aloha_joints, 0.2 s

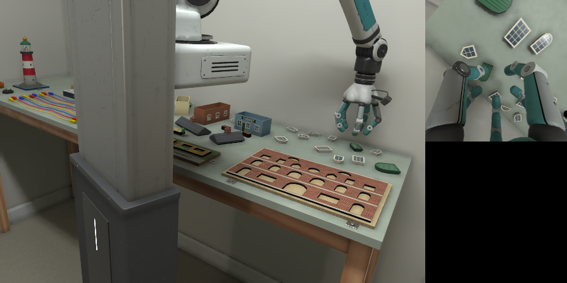R joints 12 56 82 0 42 -119, 661 -122 929, 0 0 -100, -29 96 0, 59, tips 0 -38 147, 36 -12 146, 22 31 146, -22 31 146, -36 -11 147. Torso joints 829. Base. Camera -372 -625 1244, 61 71 -35, 77 -63 6
[0.202, 0.986, 1.433, 0.002, 0.725, -2.071, 0.38, 0.000, -0.038, 0.147, 0.036, -0.012, 0.146, 0.022, 0.031, 0.146, -0.022, 0.031, 0.146, -0.036, -0.011, 0.147, 0.829, 0.000, 0.000, 0.000]

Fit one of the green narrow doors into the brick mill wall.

[0.200, 1.066, 1.340, 0.001, 0.739, -2.094, 0.38, 0.000, -0.038, 0.147, 0.036, -0.012, 0.146, 0.022, 0.031, 0.146, -0.022, 0.031, 0.146, -0.036, -0.012, 0.147, 0.829, 0.000, 0.000, 0.000]
